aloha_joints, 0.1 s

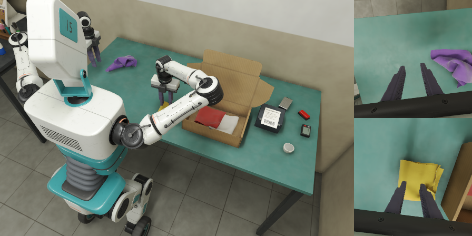R joints 121 42 -119 113 -71 75 -122, 412 -182 73, 0 0 -100, 9 -100 0, 34. L joints 109 51 -99 90 102 -96 -47, 494 296 128, 0 0 -100, 100 7 0, 39. Torso joints 259. Base. Camera -360 -579 1018, 58 25 -77, 40 -91 1
[1.909, 0.884, -1.728, 1.572, 1.785, -1.677, -0.814, 0.30, 2.117, 0.725, -2.072, 1.976, -1.244, 1.317, -2.124, 0.27, 0.259, 0.000, 0.000, 0.000]

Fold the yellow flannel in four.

[1.908, 0.884, -1.728, 1.570, 1.785, -1.677, -0.816, 0.30, 2.100, 0.688, -2.073, 1.972, -1.254, 1.306, -2.094, 0.27, 0.259, 0.000, 0.000, 0.000]
